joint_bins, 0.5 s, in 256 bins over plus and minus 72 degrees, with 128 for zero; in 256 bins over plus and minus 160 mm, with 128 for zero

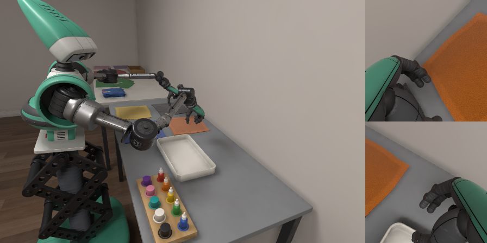R joints 70 33 -54 84 56 -75 44, 624 -112 964, -11 26 -96, 99 3 -11, 38, tips 15 20 124, 24 73 125, 6 74 125, -10 40 66, -21 39 59. L joints 80 44 -72 76 67 -58 18, 663 229 941, 1 0 -100, -97 25 -1, 56, tips 15 -12 124, 23 -82 126, 6 -83 126, -10 -40 66, -22 -39 60. Torso joints 255. Base. Camera 116 -1014 1446, 40 81 -43, 90 -42 5

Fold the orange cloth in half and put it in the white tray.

146 115 109 121 119 124 125 101 128 128 128 128 128 128 128 128 128 128 128 128 128 128 128 128 128 128 128 128 128 128 148 128 128 128 128 128 128 128 128 128 128 128 128 128 128 128 129 128 128 128
